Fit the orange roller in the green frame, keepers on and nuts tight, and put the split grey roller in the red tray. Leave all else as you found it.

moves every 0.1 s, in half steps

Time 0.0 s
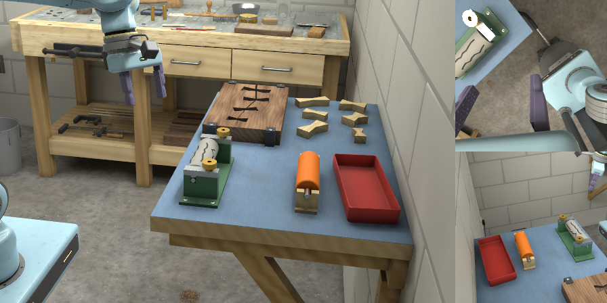C525 R460591493518596477438492422072e375536474

hold
R501500506504514493500
R503502517513538484495
R503504524520558480500
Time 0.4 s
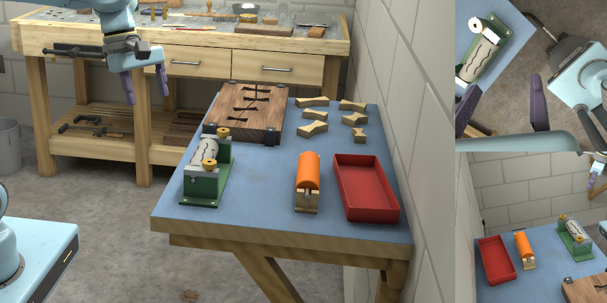C525 R460591495521596479424502434067e375536473

R506504528525570476500
R506504530529576474496
R506504530531576475500
R508504532533576476497
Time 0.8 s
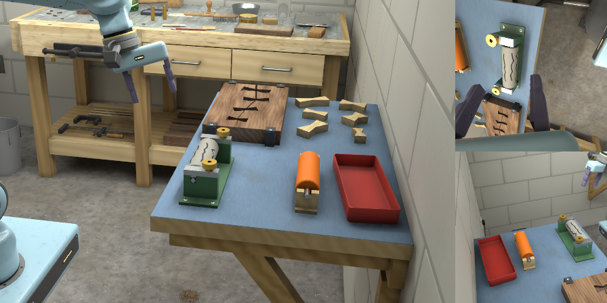C525 R462592502529595486405528489061e373536474

R506502530533574479500
R506502530536574481500
R506504530538574482496
R506504530540574483500
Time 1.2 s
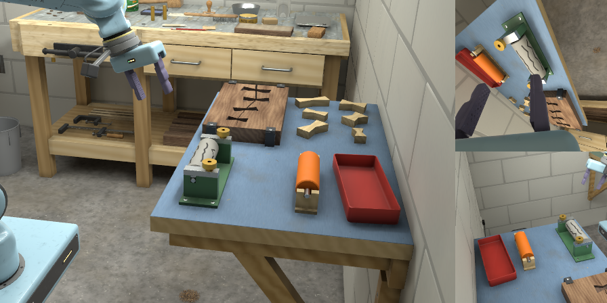C525 R463593508538592493420536548056e371536475

R506502530540572483500e497500498
R506502530543572485497
R506504530544570488500
R506504530545570489496
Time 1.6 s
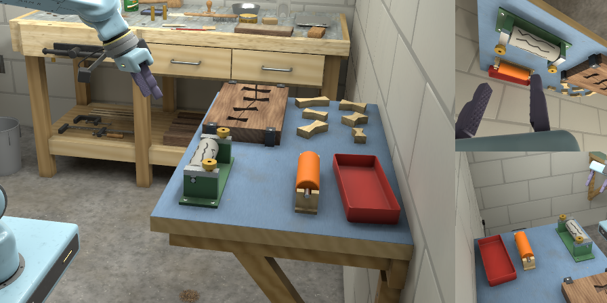C525 R465593515546589500462520590051e370536476

R506502530547568490500
R506502528547568490500
R506502528549566491497
R506502530551564495500
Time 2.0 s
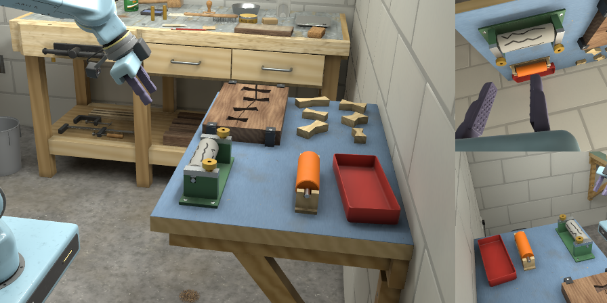C525 R466594521554584506511486598046e369536478

R506502530554564495497
R506502530553562496500
R506502528554560497500
R506504528556558498496
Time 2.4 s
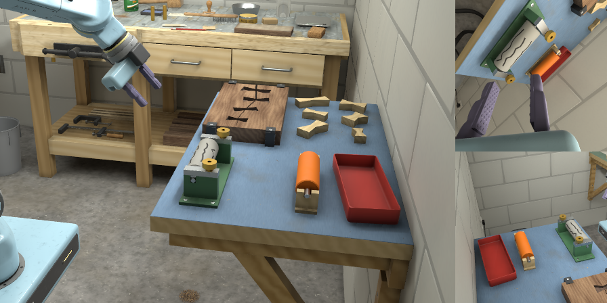C525 R468594528561578513550449570041e368536480

R504502527555556500500
R506500528555554500500
R505502525549548501500
R502502518539538502500
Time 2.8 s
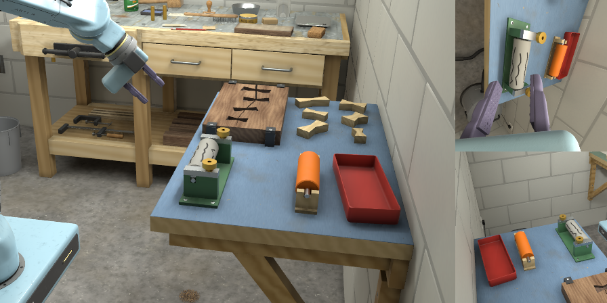C525 R469595533567572517569431523039e367536484

R503502514529526503500e502500501
R501500506514512500500
hold
hold
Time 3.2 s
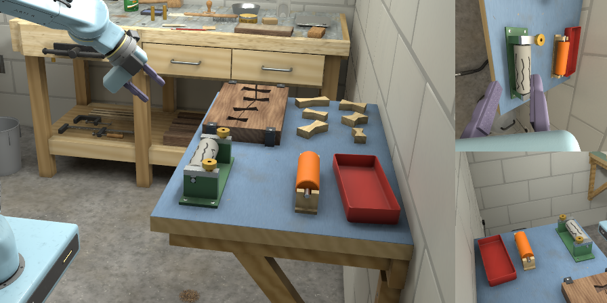C525 R469595535568571519570429510039e367536484

hold
R517510482497498512500
R538520460492498526500
R557528442489498536500
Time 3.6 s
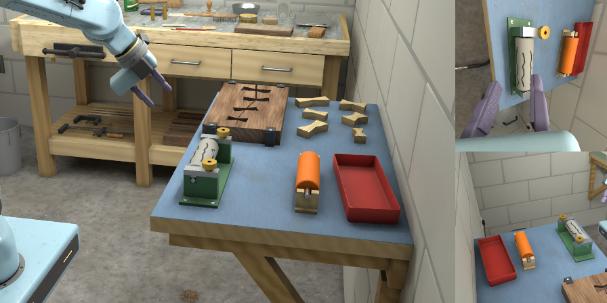C525 R473597530561577517576436512039e372536484

R565532430487496542500
R568536425486496546500
R570536422485496548500
R568538425486496543500
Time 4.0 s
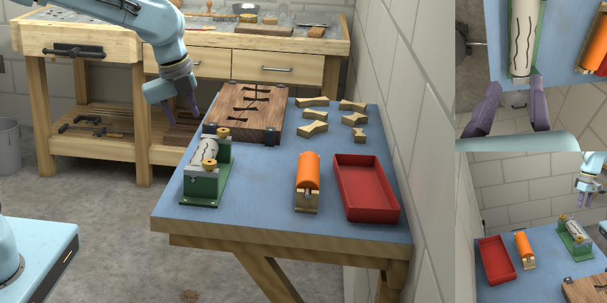C525 R489605512528596508594471520039e394537490

R565540426487496542500
R559542436488498537500
R546540449490498529500
R525528469495498518500
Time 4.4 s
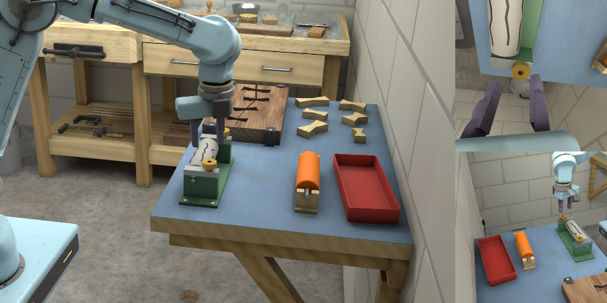C525 R500614499502600501597498523039e417544493

R513518484496500509500
R502508497
R500502500
R500500500
hold
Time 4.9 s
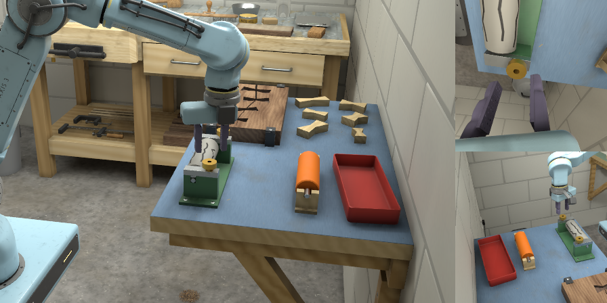C525 R501615498500600500597500523039e421545494

R500502500
R498512499
R498524499
R497534501
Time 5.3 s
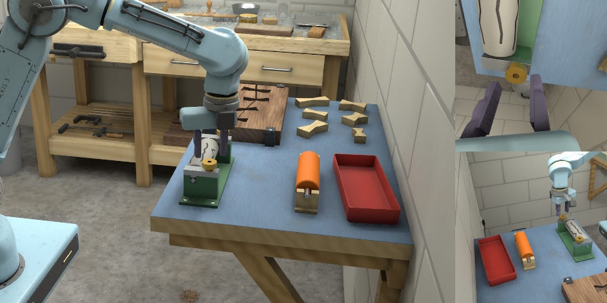C525 R501619498500600500597500523039e422546494

R497536501
R498528499
R498516499500500500493
R496506499
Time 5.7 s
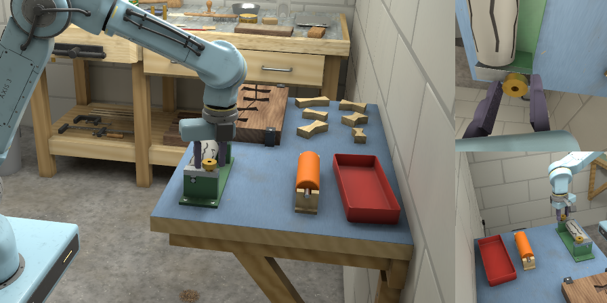C525 R500624498500600500597500523033e423546494

R494502498
R494500498
hold
hold
